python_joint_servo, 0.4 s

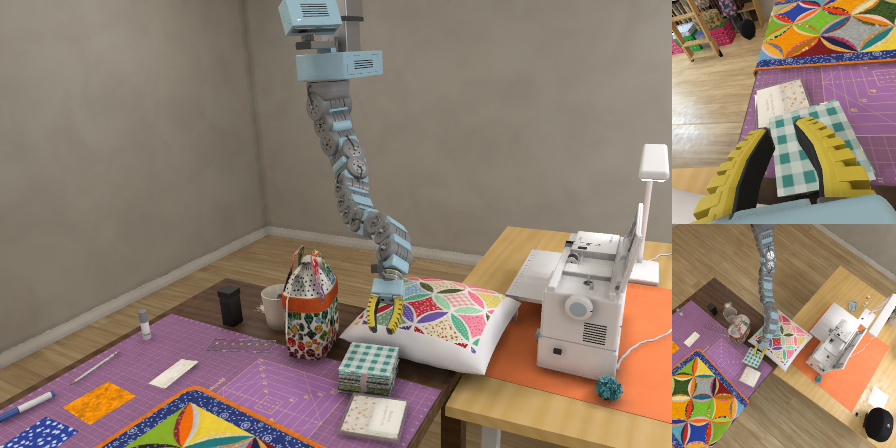R joints -70 13 15 14 -16 -19 -130, 711 485 174, 80 19 -57, 23 -97 0, 26. Torso joints 364. Base. Camera 1721 1000 825, -81 -50 -31, -51 86 -6
arm.servo_j([-1.220, 0.219, 0.257, 0.244, -0.287, -0.329, -2.262])
arm.gripper.move(0.026)
torso.move(0.364)
base.move(0.000, 0.000, 0.000)

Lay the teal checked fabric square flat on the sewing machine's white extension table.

arm.servo_j([-1.245, 0.217, 0.279, 0.250, -0.247, -0.338, -2.271])
arm.gripper.move(0.025)
torso.move(0.324)
